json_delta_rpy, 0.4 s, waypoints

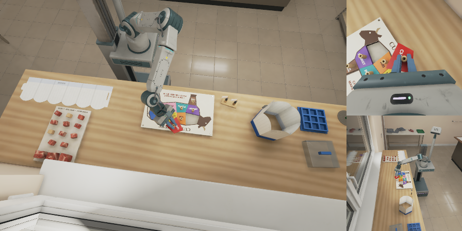R 379 -577 952, 53 -29 -79, -48 -88 0, 15. Base. Camera 411 -833 1827, -4 34 -94, 99 13 0

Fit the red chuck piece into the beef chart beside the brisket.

{"arm": {"position": {"x": 52.0, "y": 35.2, "z": -0.6}, "rotation": {"roll": 0.0, "pitch": -0.4, "yaw": 26.8}, "grip": 0.00}}
